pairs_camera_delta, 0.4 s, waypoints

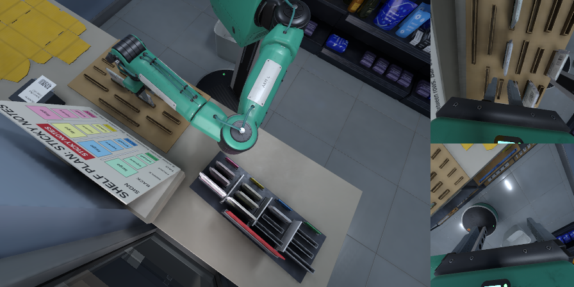R -378 -811 725, -7 32 94, -51 -83 24, 110. L -249 -184 755, -7 32 95, 56 -77 30, 24. Base. Camera 795, 8 -32 -94

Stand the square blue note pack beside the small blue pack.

R: position x=+0 y=+0 z=+0 | L: position x=-36 y=-27 z=+17 rotation rx=+0.0 ry=-0.3 rz=+0.1 | base forward=+0 left=+0 turn_left=+0.0
